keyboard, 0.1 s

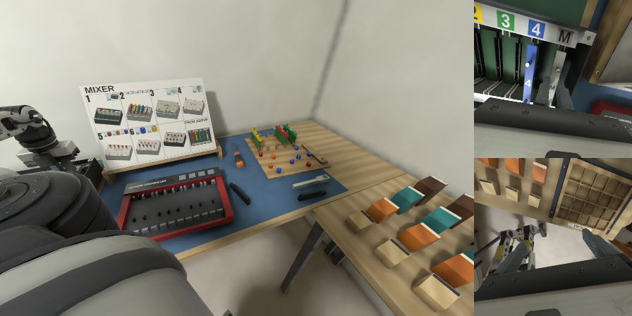R 475 208 -153, 0 100 0, 77 0 -64, 110. L -562 374 390, -1 100 2, 94 0 35, 14. Base. Head 40 37. Camera 456, 0 61 80, 100 0 0

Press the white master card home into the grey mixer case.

L> z20
